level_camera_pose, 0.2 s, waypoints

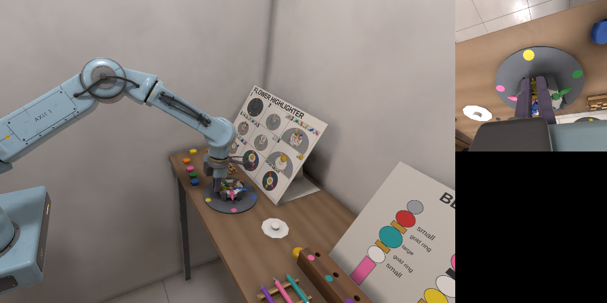R -19 544 692, -5 100 -3, -40 1 92, 8. Base. Camera 596, 2 51 86, 100 -3 0
R495636423495600497460501592008 B500500500

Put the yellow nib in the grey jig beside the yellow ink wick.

R495637423495600497460501591005
